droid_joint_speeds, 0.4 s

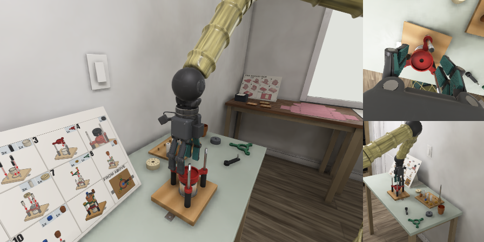R joints 116 26 31 100 -66 -43 83, 756 -191 129, 1 1 -100, -55 -84 -1, 76. Torso joints 750. Base. Camera 769 244 423, 0 -94 -35, -100 -1 3

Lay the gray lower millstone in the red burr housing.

[0.21, 0.13, 0.02, 0.11, 0.08, -0.16, -0.11, 0.33, 0.000, 0.000, 0.000, 0.000]
